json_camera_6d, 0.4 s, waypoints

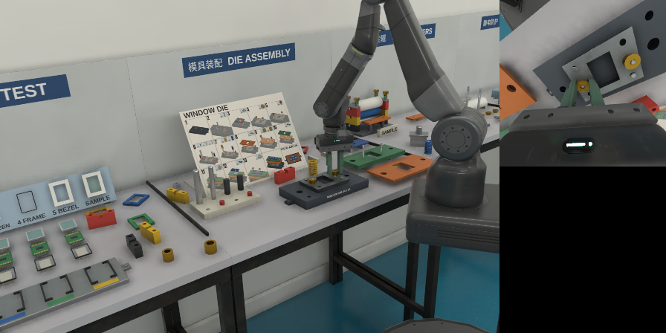R 277 11 1435, 7 93 35, -99 12 -11, 23. Base. Camera 600, -7 -93 -35
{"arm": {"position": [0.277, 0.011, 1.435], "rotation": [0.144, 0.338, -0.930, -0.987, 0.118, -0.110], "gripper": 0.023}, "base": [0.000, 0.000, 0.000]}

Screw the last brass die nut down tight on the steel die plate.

{"arm": {"position": [0.277, 0.011, 1.435], "rotation": [-0.333, 0.356, -0.873, -0.940, -0.055, 0.336], "gripper": 0.000}, "base": [0.000, 0.000, 0.000]}
